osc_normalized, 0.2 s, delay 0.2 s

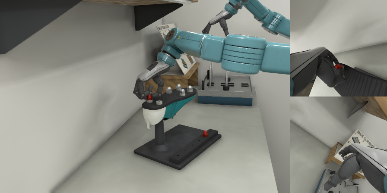R 532 -196 353, 0 0 -100, 100 0 0, 96, tips 15 -12 123, 21 106 124, 4 106 125. L 622 339 196, 0 0 -100, -66 -75 0, 6, tips 18 -31 106, 18 -60 107, 6 -43 70. Base. Camera 197 1125 470, 47 -84 -28, -88 -48 -5

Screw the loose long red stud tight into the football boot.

[0.000, 0.000, 0.000, 0.000, 0.000, 0.000, -1.00, 0.000, 0.000, 0.000, 0.000, 0.000, 0.000, 0.000, 0.000, 0.000, 0.000, 0.000, 0.000, -0.007, -0.001, -0.210, 1.00, -0.001, 0.013, 0.004, -0.002, -0.012, 0.002, 0.000, 0.000, 0.000, 0.000, 0.000, 0.000]
